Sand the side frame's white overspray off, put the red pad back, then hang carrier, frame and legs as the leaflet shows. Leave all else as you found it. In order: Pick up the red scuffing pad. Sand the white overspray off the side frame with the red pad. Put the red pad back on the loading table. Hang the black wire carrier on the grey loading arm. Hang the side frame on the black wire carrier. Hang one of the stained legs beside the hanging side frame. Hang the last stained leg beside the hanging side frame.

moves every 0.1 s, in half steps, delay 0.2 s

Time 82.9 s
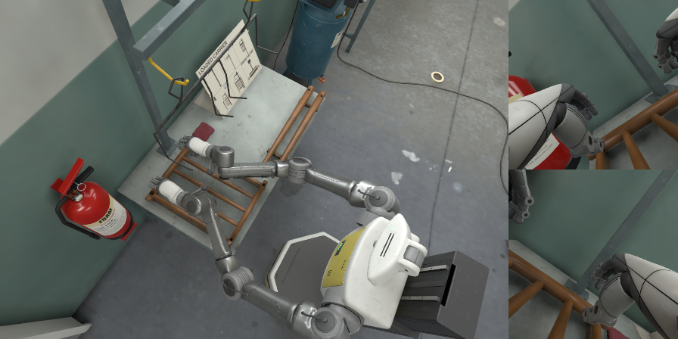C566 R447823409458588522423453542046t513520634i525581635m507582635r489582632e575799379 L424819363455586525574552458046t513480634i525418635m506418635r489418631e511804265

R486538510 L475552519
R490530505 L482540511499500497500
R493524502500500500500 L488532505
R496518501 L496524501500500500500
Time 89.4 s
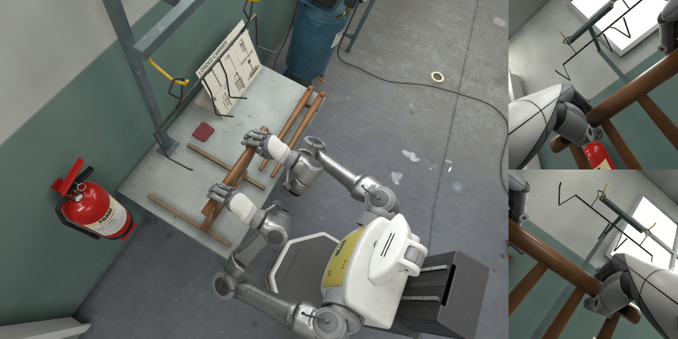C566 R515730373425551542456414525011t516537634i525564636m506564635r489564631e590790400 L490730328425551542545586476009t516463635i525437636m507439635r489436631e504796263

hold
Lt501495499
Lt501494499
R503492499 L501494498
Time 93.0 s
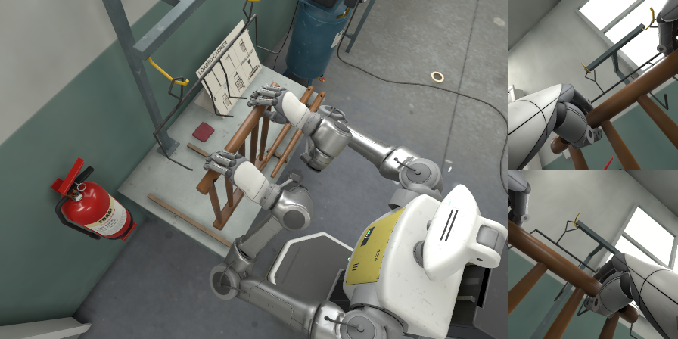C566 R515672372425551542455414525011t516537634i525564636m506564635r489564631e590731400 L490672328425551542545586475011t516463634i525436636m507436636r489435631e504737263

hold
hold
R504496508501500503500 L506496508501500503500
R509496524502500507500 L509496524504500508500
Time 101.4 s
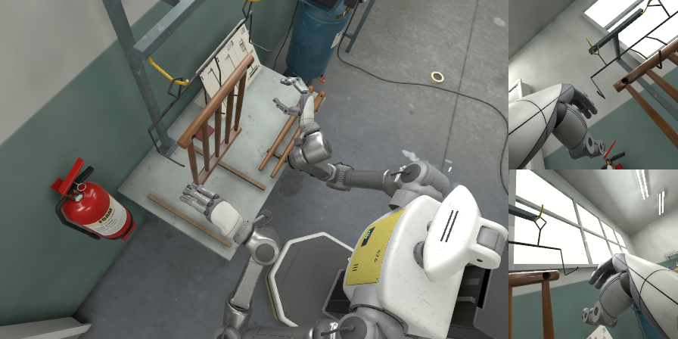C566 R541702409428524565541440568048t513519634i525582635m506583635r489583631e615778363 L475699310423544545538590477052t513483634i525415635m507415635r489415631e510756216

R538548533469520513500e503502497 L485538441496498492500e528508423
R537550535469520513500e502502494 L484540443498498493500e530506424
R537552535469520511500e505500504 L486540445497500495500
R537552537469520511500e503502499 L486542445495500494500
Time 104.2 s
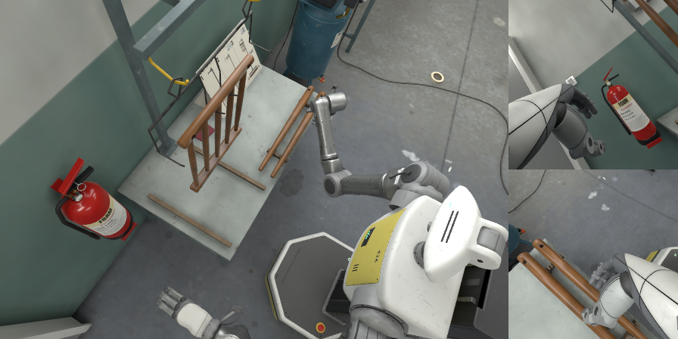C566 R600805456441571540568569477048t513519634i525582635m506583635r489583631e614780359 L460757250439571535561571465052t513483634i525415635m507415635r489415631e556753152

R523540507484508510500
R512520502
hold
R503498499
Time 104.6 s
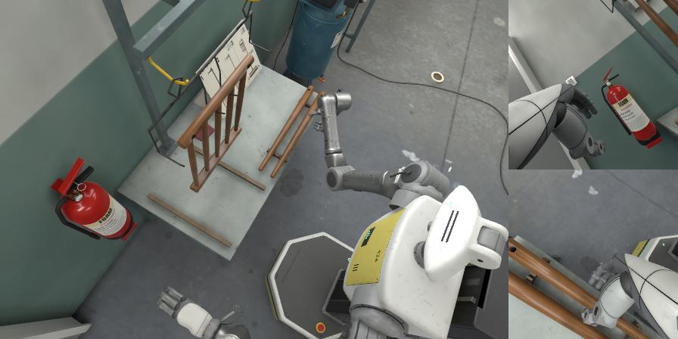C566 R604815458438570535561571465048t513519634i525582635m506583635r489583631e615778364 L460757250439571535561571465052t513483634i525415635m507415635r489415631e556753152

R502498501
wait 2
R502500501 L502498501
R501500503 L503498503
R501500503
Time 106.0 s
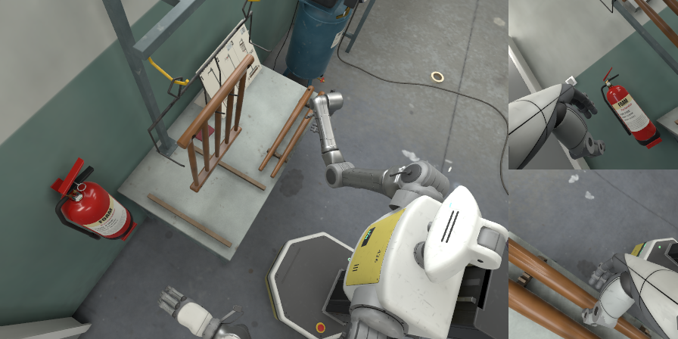C566 R601826460446579530569561461048t513519634i525582635m506583635r489583631e614776368 L460757250439571535561571465052t513483634i525415635m507415635r489415631e556753153

R485532508
R489522507500500500500
R492510504
R498502499
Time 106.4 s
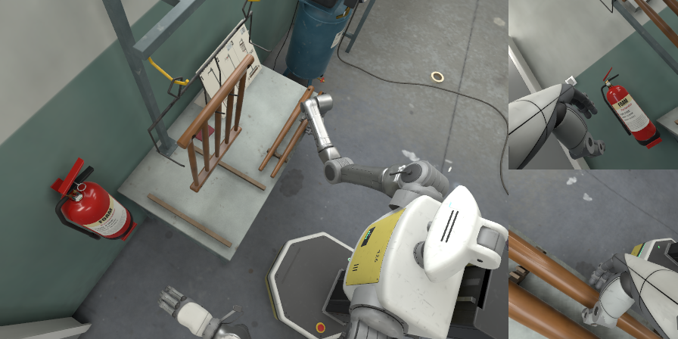C566 R597833462449581529570559460048t513519634i525582635m506583635r489583631e613774370 L460757250439571535561571465052t513483634i525415635m507415635r489415631e556753153

hold
hold
Rt500501500i500499500m500499500r500498500
R503500499t501505500i500496500m500495500r500495500
Rt501508500i500492500m500492500r500491500
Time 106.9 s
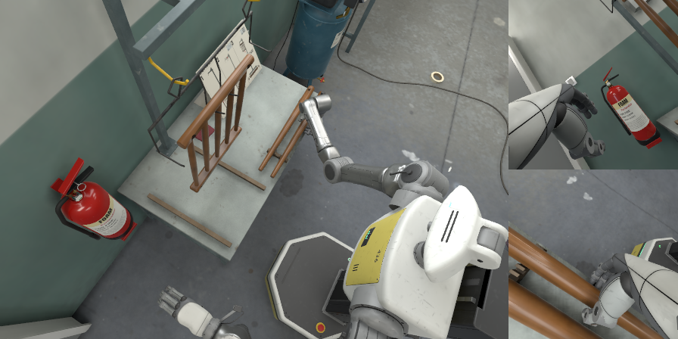C566 R596834462449581529570559460047t513519634i525582635m506583635r489583631e612774371 L460757250439571535561571465052t513483634i525415635m507415635r489415631e556753153

Rt502510500i500490500m500490500r500490500
Rt502510500i500490500m500490500r500495500
Rt500506499i499498500m500500499
Rt502524493i498490497m500497498r500497499
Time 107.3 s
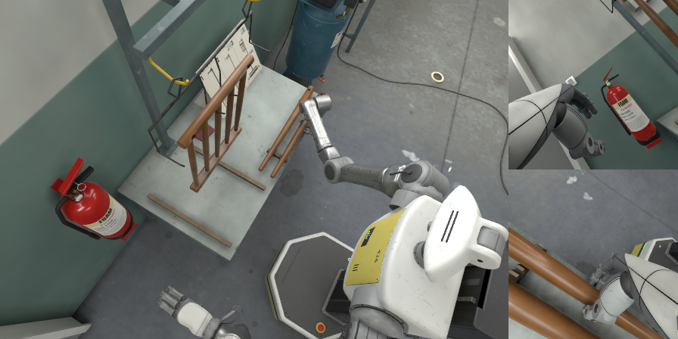C566 R597834462449581529570559460033t514525634i525575635m506575635r489574632e612774370 L460757250439571535561571465052t513483634i525415635m507415635r489415631e556753153

Rt504540484i498481493m500492496r500495498
R502500501t505542482i498478492m500489496r500493498
R503496499t505543481i498474491m499485496
R502478501t505543481
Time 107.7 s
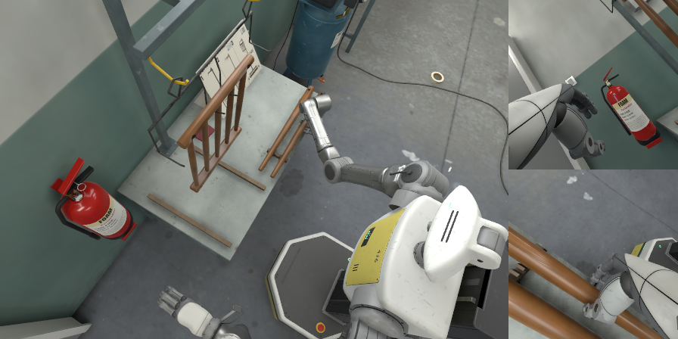C566 R596834462449581529570559460030t515528634i525574635m507574634r489574631e612774371 L460757250439571535561571465052t513483634i525415635m507415635r489415631e556753153

R499454502t505543481
R495434503502498501500t505542481m500485494r500492498e494494505
R489424501504494499500t505542481e493494502
R481416500509488499500t505542481e488496498 L501500498
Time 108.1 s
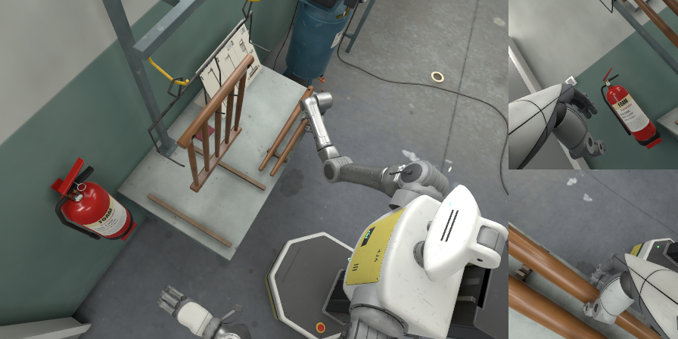C566 R596826462448581529570559460030t515528634i526574635m506574636r489574632e611774371 L460757251439571535561571465052t513483634i525415635m507415635r489415631e556753153

R469408499515480498500t505542481i496474490e485498493
R463404497520476498500t505542481e487500489
R459400496523474499500t505542481e487500489
R461400492525474500500t505542481e488502490
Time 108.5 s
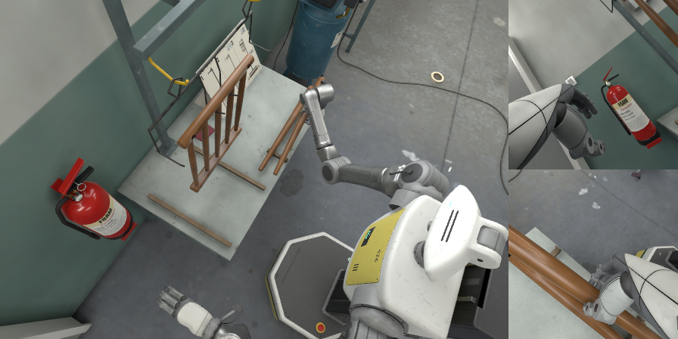C566 R591809462446579530575561473030t515528634i524574635m507574635r489574632e610773370 L460757251439571535561571465052t513483634i525415635m507415635r489415631e556753153

R464400489526476498500t505542481e490502491
R467400483526478498500t504542481e490500491
R468400482528480498500t504542481e493500489
R470400476530484497500t504542481e493502489
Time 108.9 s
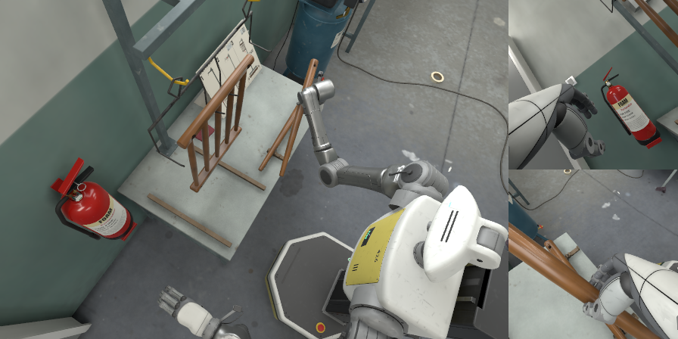C566 R581785460442573535579562502030t515528634i524574635m507574635r489573632e607774367 L460757250439571535561571465052t513483634i525415635m507415635r489415631e556753153

R472402468530486497500t504542481e493504487
R472404462530486497500t504542481e492504487
R474406456531488495500t504542481e494502486
R474408450532490493500t504542481e495504484
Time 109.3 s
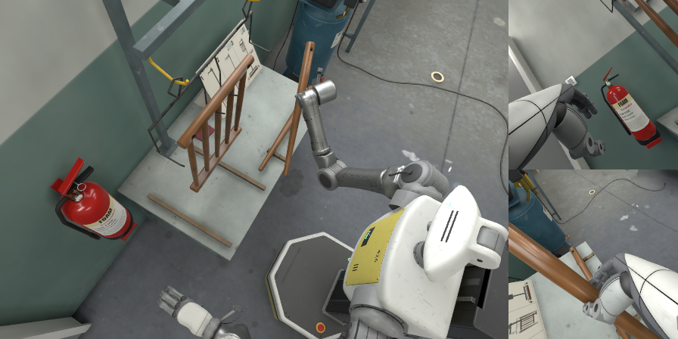C566 R574764454439566544579556525030t515528634i524574635m507574635r489573632e605775364 L460757250439571535561571465052t513483634i525415635m507415635r489415631e556753153

R474414442532492493500t504542481e493504483
R472422435531494495500t504542481e494506479
R468428429529492494500t504542481e494506479
R468434423529492494500t504542481e493506477
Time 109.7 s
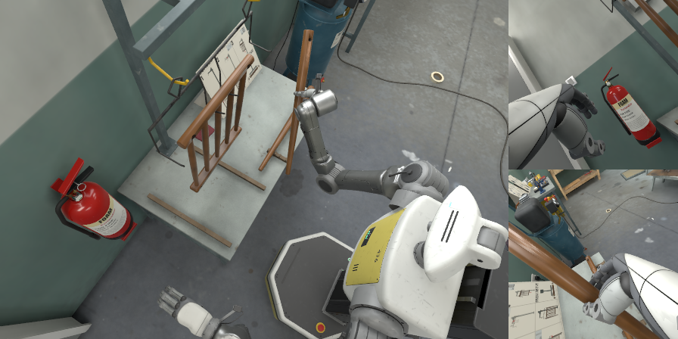C566 R568745441440558556580543542030t515528634i524574635m507574635r489573632e604775360 L460757250439571535561571465052t513483634i525415635m507415635r489415631e556753153

R465442418527492494500t503542481e491506474
R462450413525490495500t503542481e490506472
R461458412522488496500t503542481e491506468
R459466412520486498500t503542481e492506466
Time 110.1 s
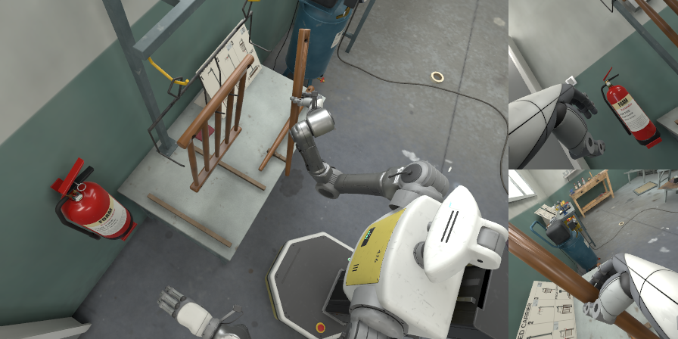C566 R560732424439548563579529554030t515528634i524574635m507574635r489573631e602777355 L460757250439571535561571465052t513483634i525415635m507415635r489415631e556753153

R455470408519486500500t503542481e490506465
R453478410517486499500t503542481e492506464
R453482410515484500500t503542481e493506462
R451486409513480500500t503542481e495506463
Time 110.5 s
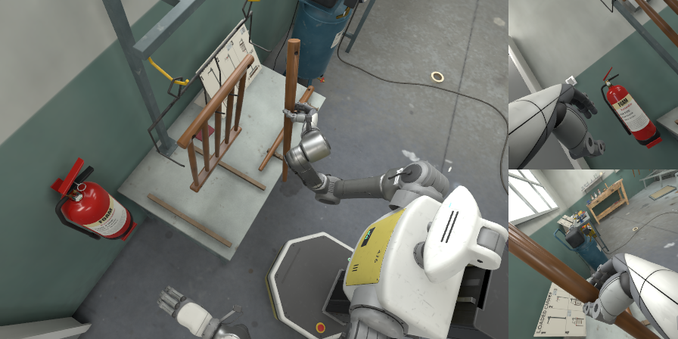C566 R550725404434540563574519565030t515528634i524574635m507574635r489573631e600778347 L460757250439571535561571465052t513483634i525415635m507415635r489415631e556753153

R448490410512480502500t503542481e496504478
R448494412511478504500t503542481e497502489
R445496414510478503500t503542481e496500492
R445498414508476502500t502542481e492496500
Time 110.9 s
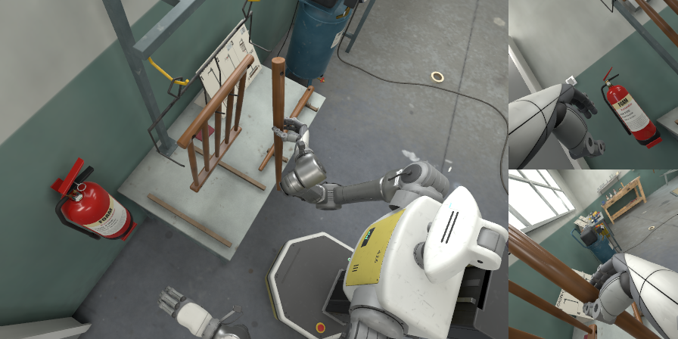C566 R539722384425534557563513576030t515528634i524574635m507574635r489573631e600779342 L460757250439571535561571465052t513483634i525415635m507415635r489415631e556753153

R445500414507476504500t502542481e492496500
R448504419505476504500t502542481e490496499
R447504421503474505500t502542481e489494496
R448506425503474505500t502542481e488494498
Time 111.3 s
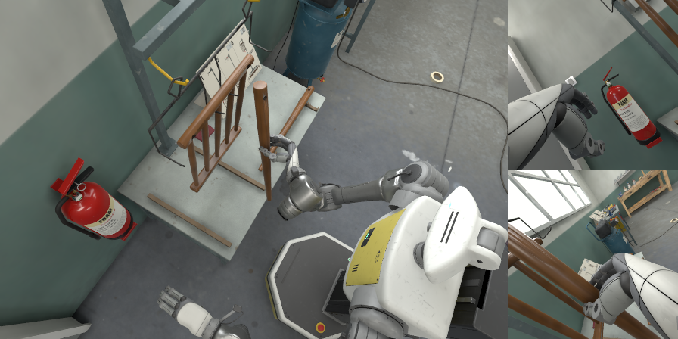C566 R526722365416529545550509586030t515528634i524574635m507574635r489573631e598778341 L460757250439571535561571465052t513483634i525415635m507415635r489415631e556753153

R449506429503476505500t502542481e488494498
R450508432501476503500t502542481e487492502
R450508432501476504500t502542481e486492504
R451508434501476504500t502542481e484490505
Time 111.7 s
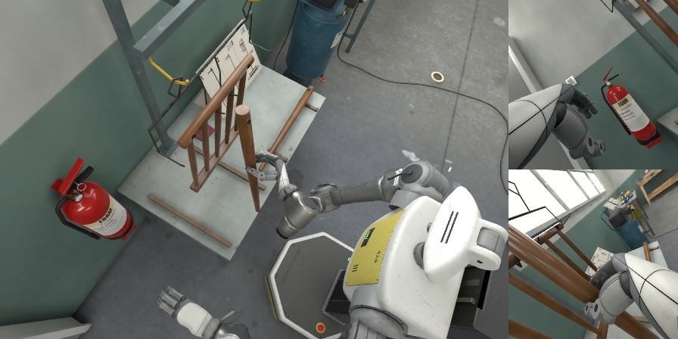C566 R514724348408525530533509594030t515528634i524574635m507574635r489573631e595776341 L460757250439571535561571465052t513483634i525415635m507415635r489415631e556753153

R453508437501476504500t502542481e485492502
R462506448501480503500t501542481e485490508
R472504462499486502500t501542481e487490508
R485502481499492502500t501542481
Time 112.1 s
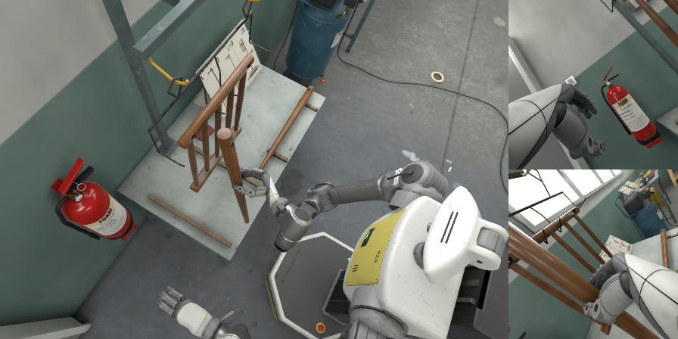C566 R504726334404522515518508598030t515528634i524574635m507574635r489573631e592774341 L460757250439571535561571465052t513483634i525415635m507415635r489415631e556753153

R497500495500496500500t501542481
Rt501542481
Rt501542481
Rt501542481
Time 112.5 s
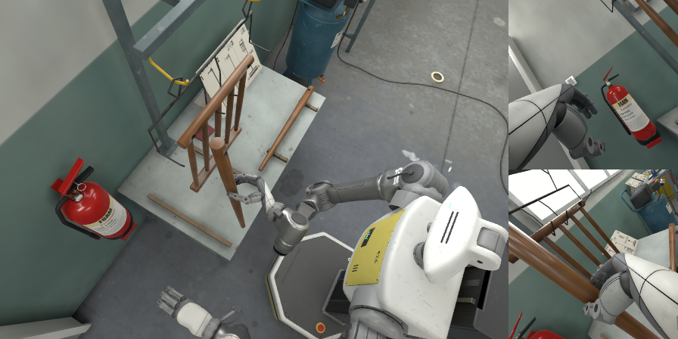C566 R502726331403521512514509599030t515528634i524574635m507574635r489573631e591774342 L460757250439571535561571465052t513483634i525415635m507415635r489415631e556753153

Rt501542481
Rt501542481
R503496503t501542481
Rt501542481
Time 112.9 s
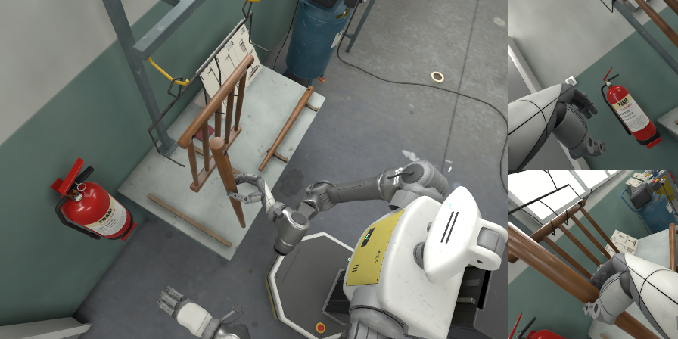C566 R502726331403521512514509599030t515528634i524574635m507574635r489573631e591774342 L460757250439571535561571465052t513483634i525415635m507415635r489415631e556753153

Rt500542481
Rt500542481
Rt500542481
R495496490t500542482i499474491e485492500
R479496473501500498500t500542482e466478502
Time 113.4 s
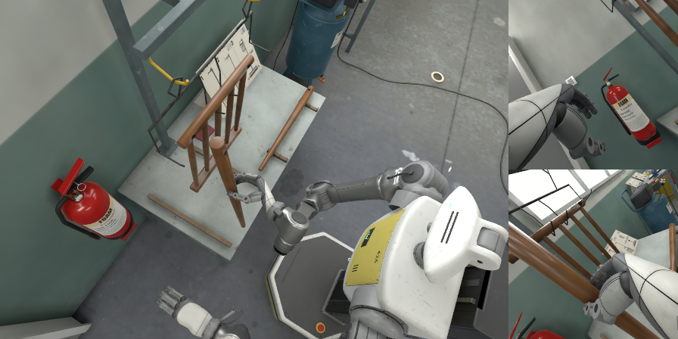C566 R502726331403521512514509599030t515528634i524574635m507574635r489573631e591774342 L460757250439571535561571465052t513483634i525415635m507415635r489415631e556753153

R466498456t500542481e449464503
R456498446503500499500t500543481i497476491e438454504
R455498450503500497500t500543481e439450502
R458498462t500542481e448452500
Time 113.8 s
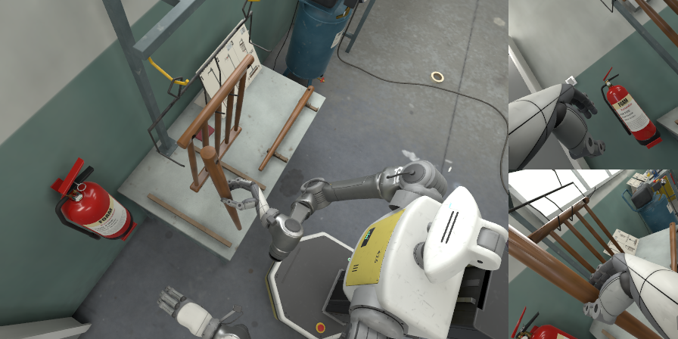C566 R494726323403522512514507599030t515528634i525574635m507574635r489573631e582767343 L460757250439571535561571465052t513483634i525415635m507415635r489415631e556753153

R464498480501500498500t500542481i498475491e461462504
R473500500t500542481e477474514
R479504512t500542481e489484515
R483506514t500543481i497476491e494492511
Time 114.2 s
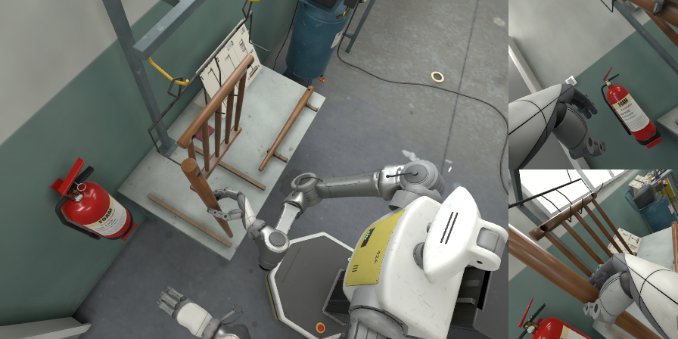C566 R486727318404523513515506599030t515528634i525573635m507574635r489573631e573759344 L460757250439571535561571465052t513483634i525415635m507415635r489415631e556753153

R483506514t500543481
R481504513t500543481
R481504513t500542481
R481502513t500542481
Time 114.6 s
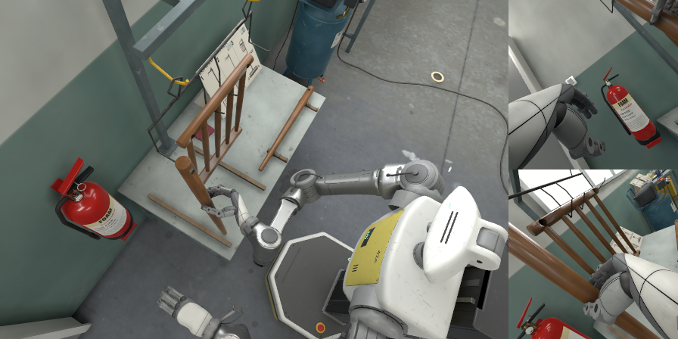C566 R482728321404523513515506599030t515528634i525574635m507574635r489573632e572758346 L460757250439571535561571465052t513483634i525415635m507415635r489415631e556753153

R481502515501500503500t500542481e501502496
R481502515503500503500t500542481e501502498
R481502513503500505500t500542481e498496506
R481502513504500508500t500542481
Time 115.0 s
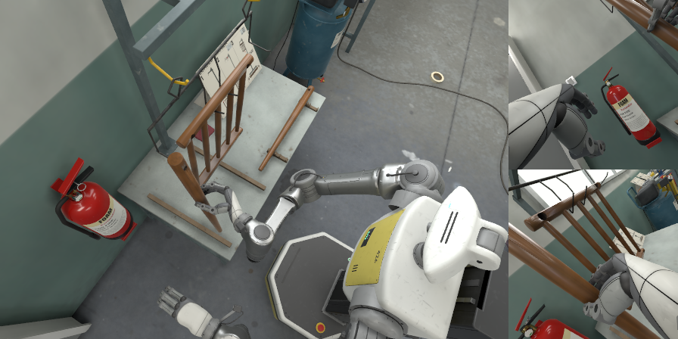C566 R476730324403522513515505599030t515528634i525574635m507574635r489573632e572758346 L460757250439571535561571465052t513483634i525415635m507415635r489415631e556753153

R481502513506500508500t500542481
R481502513504498508500t499542481
R481500513504498508500t499542481
R481500515504500508500t499542481
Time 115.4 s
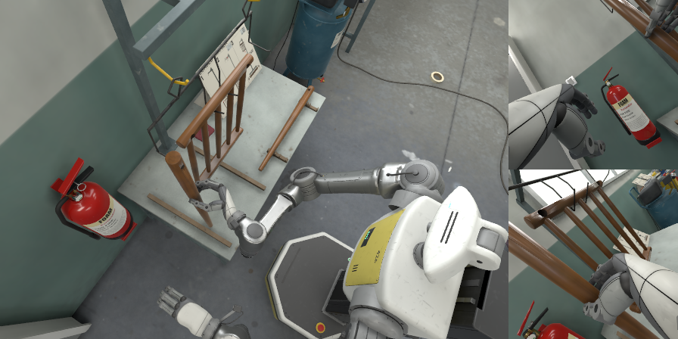C566 R471731327402516514514503599030t515528634i525574635m507574635r489573632e572757348 L460757250439571535561571465052t513483634i525415635m507415635r489415631e556753153

R479500514505500506500t499542481
R481500515505500506500t499542481m499486494
R481500513503500505500t499542481
R484502512503500505500t499542481e491488508
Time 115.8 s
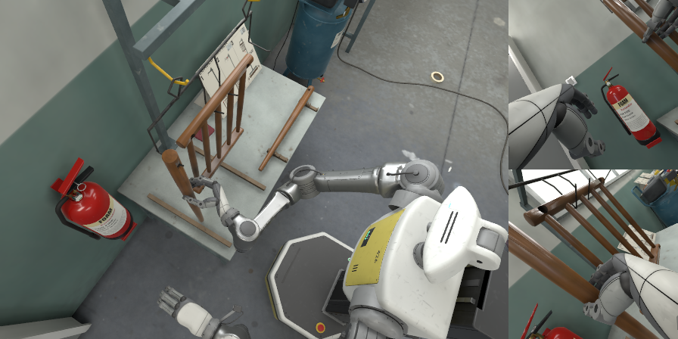C566 R466731330402511514514501599030t515528634i525574635m507574635r489573632e571755350 L460757250439571535561571465052t513483634i525415635m507415635r489415631e556753153

R489500509t499542481
R496500507t499542481
Rt499542481
Rt499542481
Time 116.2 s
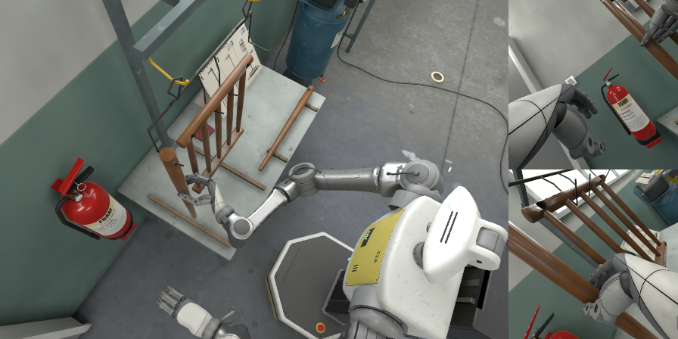C566 R462732332401508514514500599030t515528634i525574635m506574635r489573632e570754351 L460757250439571535561571465052t513483634i525415635m507415635r489415631e556753153

Rt499542481
Rt499542482
R503496499t499542482
Rt499542482
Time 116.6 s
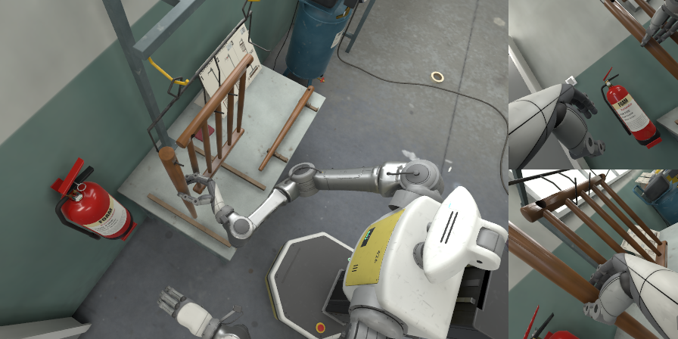C566 R462732332401508514514500599030t515528634i525574635m506574635r489573631e570754351 L460757250439571535561571465052t513483634i525415635m507415635r489415631e556753153

R503496499t499542482
Rt499542482
Rt499542482
Rt499542482
Rt498533488i499481494m499489496r500495499
R504500501t499512498i500493499m500496499r500498500
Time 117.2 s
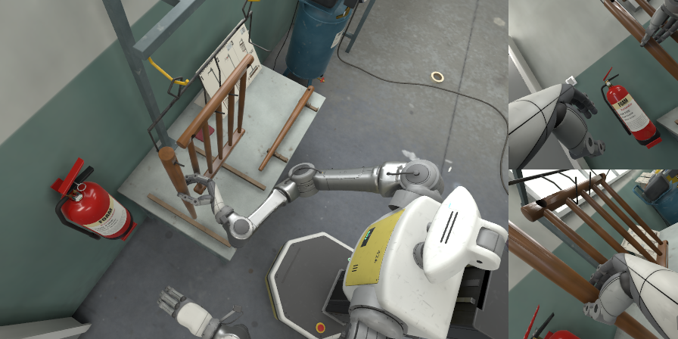C566 R462732331401508514514500599030t515528634i525574635m506574635r489573632e570754350 L460757250439571535561571465052t513483634i525415635m507415635r489415631e556753153

Rt500499500i499500500m501500500r500501500
Ri499501500m500501500
R503498499i500501500m500501500r500501500
Rt500501500i500501500m500501500r500502500
R504498501t500498500i500503500m500503500r500503500
